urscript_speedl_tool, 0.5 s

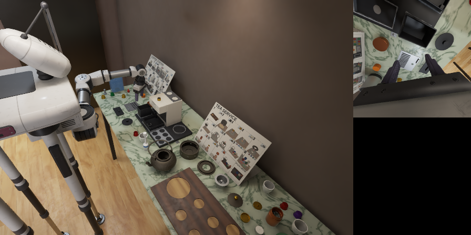R -245 812 1258, -12 99 5, -35 1 -94, 66. Base. Camera 964, 3 62 78, 100 -4 0

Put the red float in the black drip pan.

speedl(in_tool([-0.028, -0.029, -0.010, 0.02, -0.02, 0.19]), a=5)
rq_move(101)
set_base([0.000, 0.000, 0.000])
